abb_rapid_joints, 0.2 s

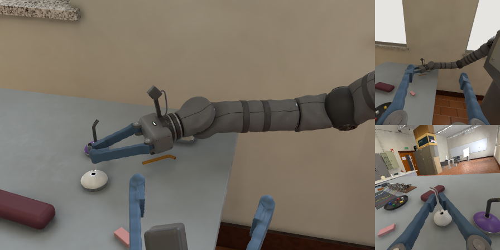R joints 37 19 -45 73 -78 23 -75, 710 26 82, 61 79 -10, 79 -61 -4, 6. L joints -16 40 41 131 -78 89 -78, 344 270 314, 34 -94 -7, -94 -33 -8, 124. Camera 202 572 634, 39 -74 -55, -88 -47 1
T_ROB_R: MoveAbsJ [36.9,18.7,-45.0,73.5,-77.8,23.3,-75.1], vmax, fine, tool0;
T_ROB_R: g_MoveTo 5.7;
T_ROB_L: MoveAbsJ [-15.5,40.2,40.9,131.0,-77.9,89.2,-78.1], vmax, fine, tool0;
T_ROB_L: g_MoveTo 124.0;

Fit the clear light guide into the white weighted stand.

T_ROB_R: MoveAbsJ [33.8,15.4,-39.4,71.0,-74.1,26.2,-87.7], vmax, fine, tool0;
T_ROB_R: g_MoveTo 6.1;
